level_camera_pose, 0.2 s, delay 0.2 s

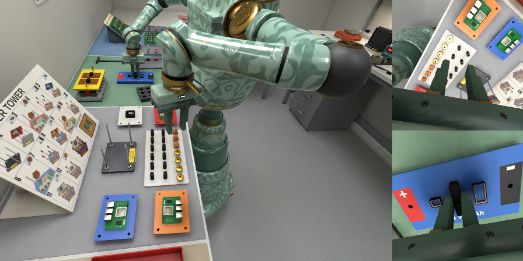R -295 594 1143, 0 100 0, 99 0 14, 13. L -21 363 429, 0 100 1, -87 0 -49, 28. Base. Camera 1488, 6 65 76, 100 -9 0
R426649536500600500599500514013 L495591357500600501413500451028 B500500500

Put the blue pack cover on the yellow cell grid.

R426644536500600500599500514006
